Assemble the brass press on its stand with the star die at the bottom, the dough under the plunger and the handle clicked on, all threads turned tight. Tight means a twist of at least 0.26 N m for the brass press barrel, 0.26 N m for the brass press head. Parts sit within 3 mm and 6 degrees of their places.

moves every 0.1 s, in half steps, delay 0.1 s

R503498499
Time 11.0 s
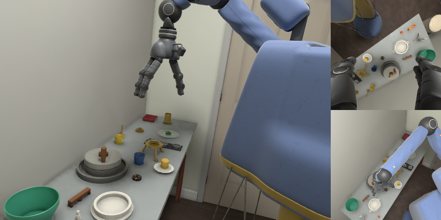C514 R499531448500600500421500439152t500408677i515590678m485590678e555427540

B499501505
B498504518
B496507534
B495510549
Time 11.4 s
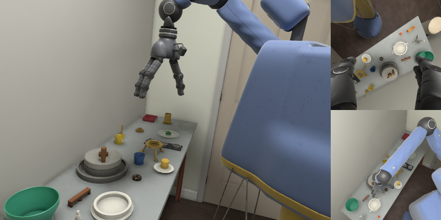C514 R499531441500600500424500435152t500408677i515590678m485590678e550427535

B493513561
B492514567
B492514568
R503498499 B493513565
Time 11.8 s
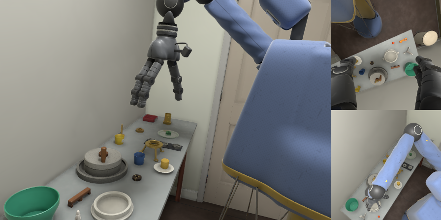C514 R499531411500600500437500422152t500408677i515590678m485590678e532427514

B494511555
B495509542
B497506525
hold
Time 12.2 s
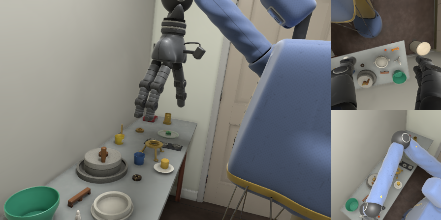C514 R502531392500600501448500415152t500408677i515590678m485590678e522427498

hold
hold
hold
hold
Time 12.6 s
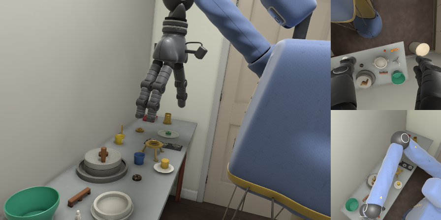C514 R502531392500600500448500415152t500408677i515590678m485590678e522427498

R502502505t500502500i500498500m500498500e505494509
R503506519t500511500i500489500m500489500e514484519
R505514539t500512500i500488500m500488500e519480536
R506522559t500511499i500489499m500489499e512494555
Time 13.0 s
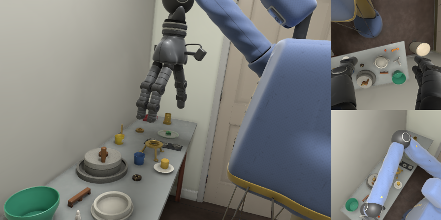C514 R502533396500600500448500415141t500417677i515581679m485581679e524424502

R507530581t500508499i500490499m500490499e502512577
R508538594t500506500i500489500m500489500e498522592
R508542601t500506500i500488500m500488500e503524597
R509542603t500506500i500488500m500488500e507524596
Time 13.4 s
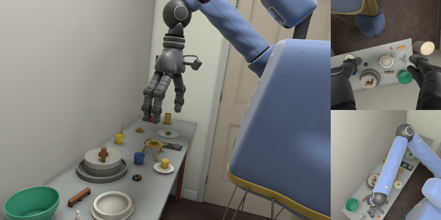C514 R503540412500600500448499415122t500425677i515570678m485570678e525426515

R509542603t500507500i500488500m500488500e509526597
R509542602t500508500i500488500m500488500e513526594
R508544601t500508500i500488500m500488500e518528592
R507544603t500509500i500488500m500488500e522530592
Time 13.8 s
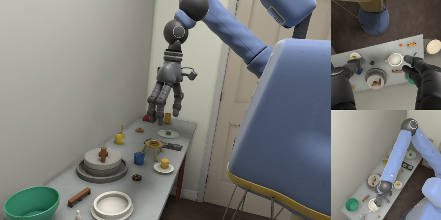C514 R505551438499600499448499415096t500435677i515554678m485554678e528433540

R507542603t500509500i500495500m500495500e527530591
R505542602t500510500i500495500m500495500e529530590
R506542600501502498500t500510500i500498500m500498500e532532589
R506542600t500510500e537534587
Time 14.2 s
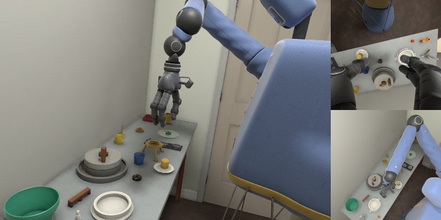C514 R506560461500600499448499415078t500446677i515547678m485547678e534440560

R506542600t500506500i500493500m500493500
R508544601502500501500t500502500i500499500m500499500
R508542601t500507499i500495499m500495499
R508542601t500501500i500503500m500503500e552536578
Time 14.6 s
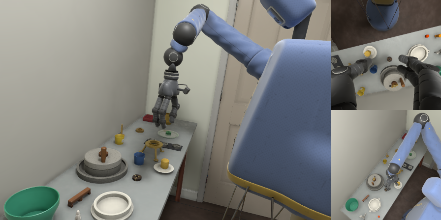C514 R508570483500600499447499415068t500453677i515543678m485543678e544448579

R506542600e556534573
R506542600e559538572
R506542600502502501500e560542573
R505542602e564542570
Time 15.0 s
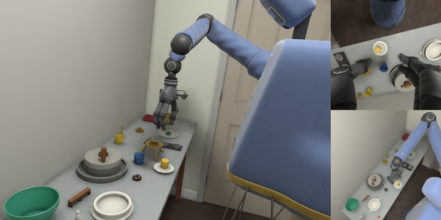C514 R509579503500600499447499415069t500453677i515545678m485545678e553454591

R508542601e566542565
R508544601e568544561
R505542602e569544557
R505540602e569542553
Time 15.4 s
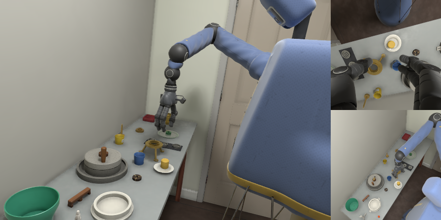C514 R510588525500600499447499415070t500453677i515546678m485546678e567463605

R506542600e569542548
R506542600e566542543
R508542601e566540539
R507542603e563538535
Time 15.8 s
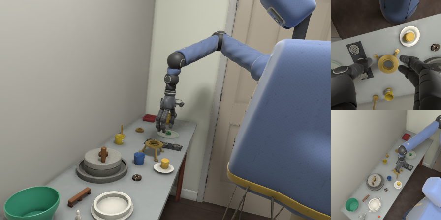C514 R511599550501600499447499415070t500453677i515546678m485546678e585473617

R506546600e559538531
R505548597e556554532
R505556591e550562530
R504562584
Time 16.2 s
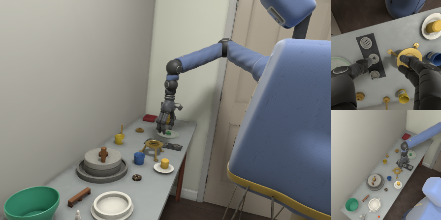C514 R513610572501600499447499415070t500453677i515546678m485546678e597484624

R505562561
R502556538504502502500
R500542515
R501528503
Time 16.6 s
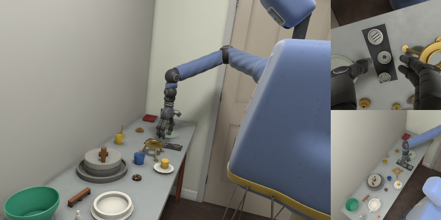C514 R513622582501600500446500416070t500453677i515546678m485546678e600490626

R501512498
hold
hold
hold
hold
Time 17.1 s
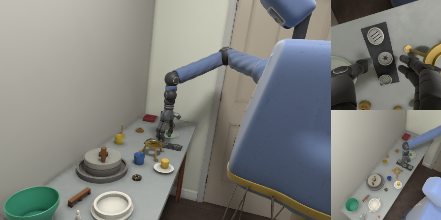C514 R513625582500600500446500416070t500453677i515546678m485546678e600493626

hold
R500494494
R499494493
hold
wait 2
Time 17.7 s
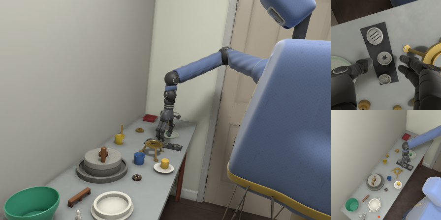C514 R513624582500600500446500416070t500453677i515546678m485546678e599493626

R500504500t500505500i500495500m500495500e498500499
R501514503
R498526504t500505500i500495500m500495500
R500536506t500504500
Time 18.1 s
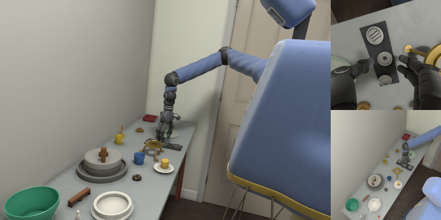C514 R513628582500600500446500416061t500458677i515542678m485542678e598494626

R500538506t500511498i500492499m500492499
R499534502t500504499i500497499m500497499
R500524500t500498500i500500501m500500501
R501514498i500503501m500503501
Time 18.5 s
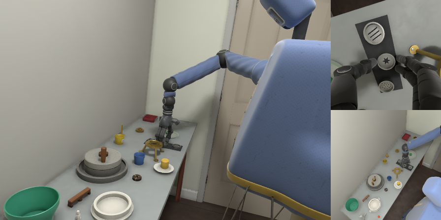C514 R512636584500600500446500416052t500463676i515537678m485537678e597498626

R502506496
hold
hold
R503498499t500505500i500494499m500496500
R503496499
